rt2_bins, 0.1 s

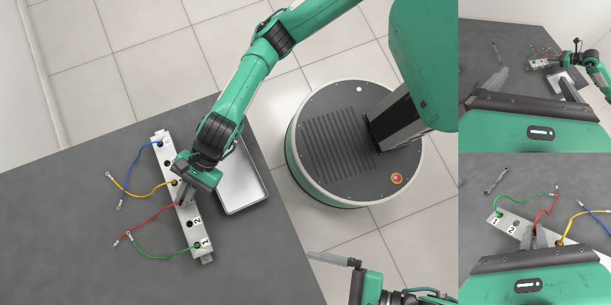R 734 108 61, 61 52 -60, 65 -76 0, 9. L 530 355 237, 78 -45 -43, -44 -89 13, 110. Camera 639 214 932, -6 -21 -98, -96 30 -1

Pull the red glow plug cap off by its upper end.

0 128 128 132 128 128 128 254 128 128 128 128 128 128 0
